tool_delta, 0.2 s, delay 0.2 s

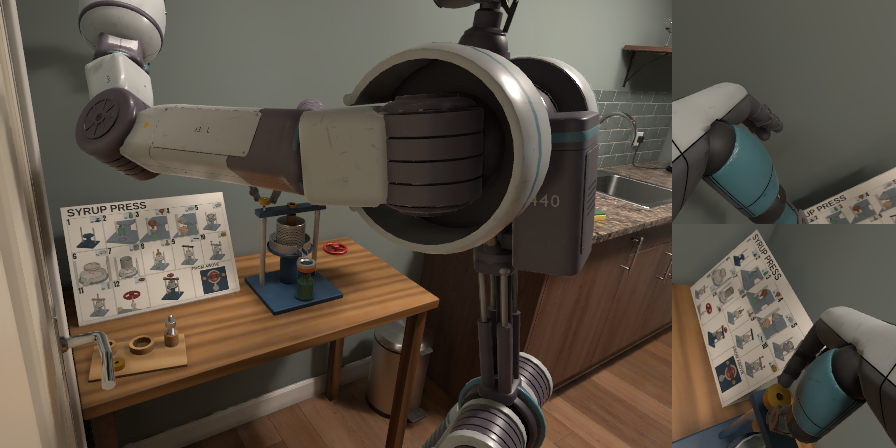R -165 404 1188, -1 100 1, -98 -1 22, 14, tips 22 32 153, 24 78 155, 9 55 79. L -467 87 1132, 0 100 -1, 56 -1 -83, 119, tips 21 14 152, 30 -130 154, 6 -130 154. Base. Camera 705, 3 37 93, 100 -8 0

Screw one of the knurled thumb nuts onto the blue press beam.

R499503505500500500486t501512498i502488496m500500500 L500500500t500500500 B500500500
